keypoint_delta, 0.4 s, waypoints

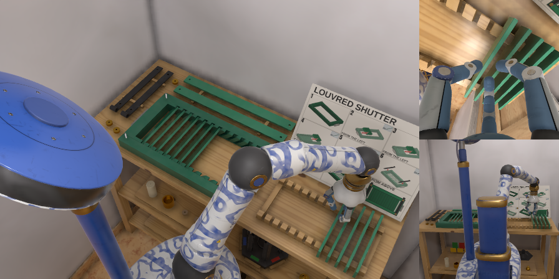R 361 1125 625, -2 100 1, 83 2 -55, 24, tips 0 -20 146, 17 11 147, -17 10 147. Base. Camera 1220, -2 78 63, 100 3 0

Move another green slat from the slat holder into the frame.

R502542499504500498504499498t500499500i500500500m501500500 B500500500
